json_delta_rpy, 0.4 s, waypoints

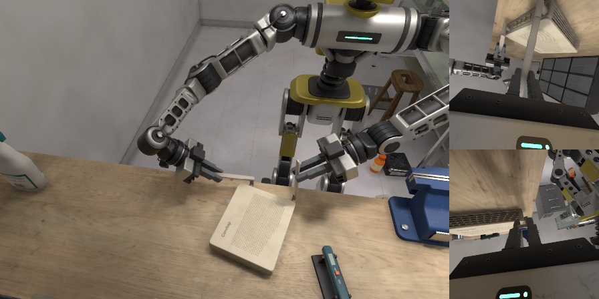R 481 -351 45, -9 76 -64, -99 -12 0, 14. L 505 -141 128, 32 -85 -42, 94 35 0, 14. Camera 936 -241 675, -66 -13 -74, -17 98 -2

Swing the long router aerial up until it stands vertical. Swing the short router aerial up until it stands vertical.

{"right": {"position": {"x": -3.5, "y": 19.8, "z": 50.0}, "rotation": {"roll": -20.7, "pitch": -2.6, "yaw": 0.6}, "grip": 0.12}, "left": {"position": {"x": -4.4, "y": 13.5, "z": -4.0}, "rotation": {"roll": -6.5, "pitch": -2.8, "yaw": 0.2}, "grip": 0.12}}
